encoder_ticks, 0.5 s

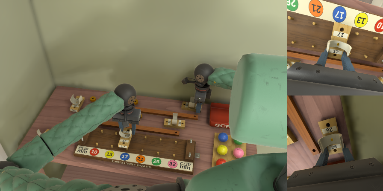R joints 66 29 -83 82 -110 83 -17, 855 -99 16, 0 0 -100, 94 -34 0, 41. L joints 45 48 -58 111 62 -95 37, 691 249 61, 0 0 -100, 27 96 0, 41. Torso joints 811. Base. Camera -148 223 1022, 74 -4 -67, -6 -100 -1
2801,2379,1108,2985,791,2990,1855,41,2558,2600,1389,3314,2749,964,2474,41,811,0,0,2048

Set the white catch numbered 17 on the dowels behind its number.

2801,2379,1108,2985,791,2990,1855,32,2552,2596,1387,3317,2743,965,2485,32,811,0,0,2048
